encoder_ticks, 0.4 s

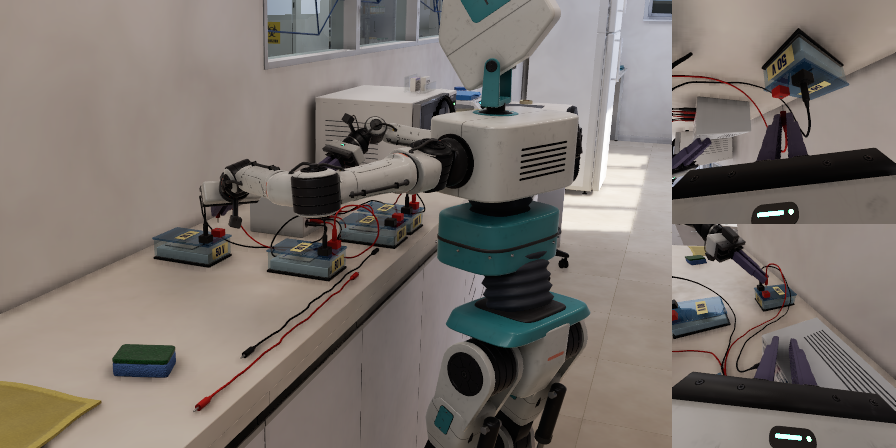R joints 76 15 -69 68 -72 51 -44, 594 122 1055, 14 85 -50, 99 -16 0, 20. L joints 105 96 -110 107 103 -26 162, 547 431 1043, 81 -30 -50, 35 94 0, 10. Torso joints 383. Base. Camera -1060 1480 1538, 72 -64 -27, -66 -75 1
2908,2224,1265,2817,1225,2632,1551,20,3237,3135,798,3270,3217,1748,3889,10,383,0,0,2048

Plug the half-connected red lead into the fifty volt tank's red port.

2908,2222,1265,2815,1225,2633,1550,20,3202,3125,768,3257,3243,1804,3850,0,383,0,0,2048
